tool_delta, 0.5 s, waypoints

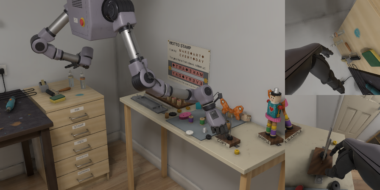R 377 790 1452, 23 95 21, 29 13 -95, 26, tips 15 18 124, 23 75 126, 5 43 74, -11 40 66, -27 37 60. L -512 631 2156, -90 42 11, -23 -24 -94, 96, tips 15 12 123, 26 -105 124, 5 -106 125, -16 -106 122, -40 -102 103. Base. Camera 1643, -1 37 93, 100 3 0

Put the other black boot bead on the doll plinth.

R476472494493491568499t500500500i500501500m500500500r500500500l500500500 L500500500500500500500 B500500500
